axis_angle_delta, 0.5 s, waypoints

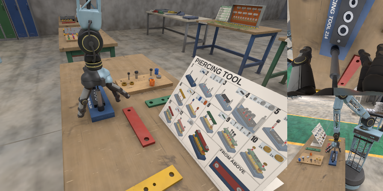R 404 -235 54, 0 0 -100, 72 -70 0, 152, tips 0 -89 178, 30 124 158, 0 89 179, -30 124 157. Base. Camera -144 -483 471, 84 9 -54, 12 -99 1

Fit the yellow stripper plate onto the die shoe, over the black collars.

position: -1.0 -1.0 2.3; rotation: -0.20 0.13 0.97 2.1; gripper: 13.0; thumb: 0.0 1.2 -0.1; index: 0.0 0.2 -0.1; middle: 0.0 -1.5 -0.1; ring: 0.0 0.0 -0.1
base: 0.0 0.0 0.0
